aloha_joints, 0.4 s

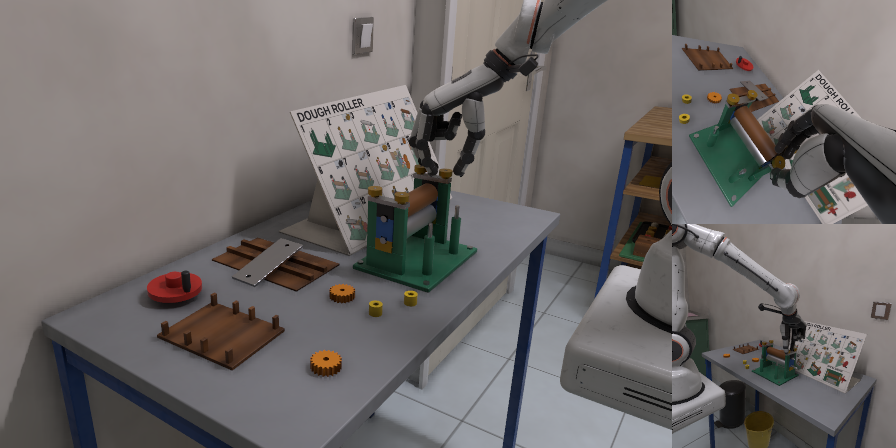R joints 31 -3 124 31 51 -97, 512 -133 172, 1 -1 -100, 92 40 1, 28, tips 22 42 176, 34 91 178, 9 91 178, -14 58 94, -31 56 84. Torso joints 483. Base. Camera 51 881 496, 54 -76 -38, -81 -58 1
[0.544, -0.061, 2.166, 0.536, 0.898, -1.692, 0.20, 0.022, 0.042, 0.176, 0.034, 0.091, 0.178, 0.009, 0.091, 0.178, -0.014, 0.058, 0.094, -0.031, 0.056, 0.084, 0.483, 0.000, 0.000, 0.000]

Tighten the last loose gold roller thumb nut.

[0.567, 0.203, 1.860, 0.248, 1.489, -2.421, 0.20, 0.021, 0.043, 0.176, 0.034, 0.092, 0.178, 0.009, 0.091, 0.178, -0.014, 0.057, 0.093, -0.031, 0.056, 0.084, 0.483, 0.000, 0.000, 0.000]
